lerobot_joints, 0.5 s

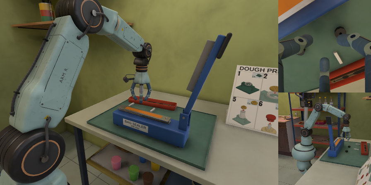R joints 22 20 89 2 67 -35, 469 -190 130, -2 0 -100, 98 20 -2, 44, tips 0 -29 146, 26 15 146, -26 15 146. Torso joints 298. Base. Camera -266 -315 423, 93 17 -33, 19 -98 1
{"j1.pos": 22.4, "j2.pos": 19.8, "j3.pos": 88.8, "j4.pos": 2.4, "j5.pos": 66.6, "j6.pos": -34.6, "grip.pos": 31, "thumb_x.pos": 0.0, "thumb_y.pos": -29.3, "thumb_z.pos": 146.3, "index_x.pos": 26.1, "index_y.pos": 15.4, "index_z.pos": 146.2, "middle_x.pos": -26.0, "middle_y.pos": 15.0, "middle_z.pos": 146.3, "t1.pos": 297.9, "forward.pos": 0.0, "left.pos": 0.0, "turn_left.pos": 0.0}

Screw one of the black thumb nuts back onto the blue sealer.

{"j1.pos": 19.2, "j2.pos": 26.5, "j3.pos": 85.2, "j4.pos": 2.4, "j5.pos": 62.6, "j6.pos": -52.7, "grip.pos": 30, "thumb_x.pos": 0.0, "thumb_y.pos": -28.8, "thumb_z.pos": 146.5, "index_x.pos": 25.4, "index_y.pos": 15.0, "index_z.pos": 146.4, "middle_x.pos": -26.0, "middle_y.pos": 14.5, "middle_z.pos": 146.5, "t1.pos": 297.9, "forward.pos": -0.2, "left.pos": 0.2, "turn_left.pos": 0.0}
